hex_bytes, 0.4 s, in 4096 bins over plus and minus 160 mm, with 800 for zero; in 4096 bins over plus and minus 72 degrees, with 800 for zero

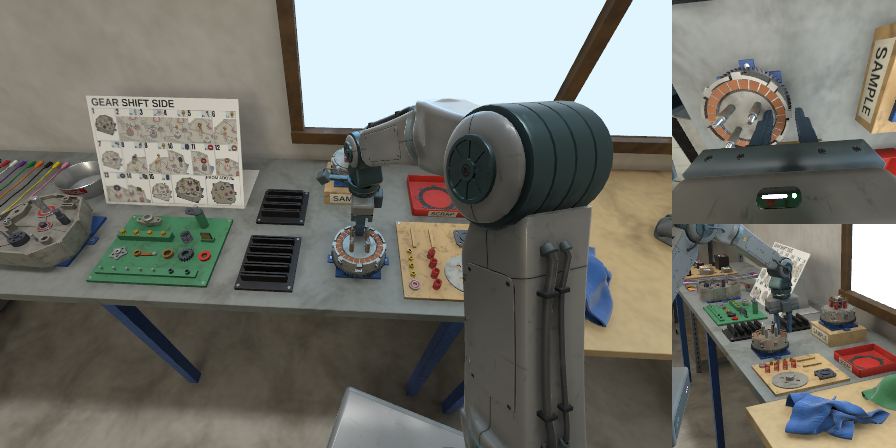R 59 544 514, 0 100 3, 6 -3 100, 31. Base. Head 21 46. Camera 617, 0 72 69, 100 0 0

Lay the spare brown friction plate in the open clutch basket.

802802799800800800BDE800800800800800
